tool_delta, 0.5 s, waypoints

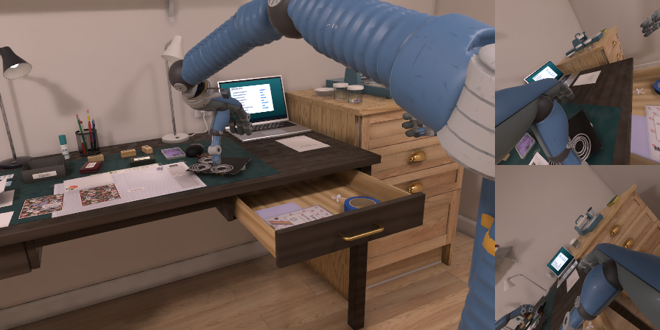R 496 303 1194, -96 15 22, 22 1 98, 154, tips 26 -17 196, 37 167 199, 7 168 200, -22 168 194. L -68 352 1237, 10 99 14, -40 17 -90, 154, tips 27 36 184, 37 -186 186, 7 -187 187, -22 -187 181. Camera 1201, -2 32 95, 100 6 0

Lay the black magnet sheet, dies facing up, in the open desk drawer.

R500500500500500500500t500500500 L441486516489492481500t500500500m500500500
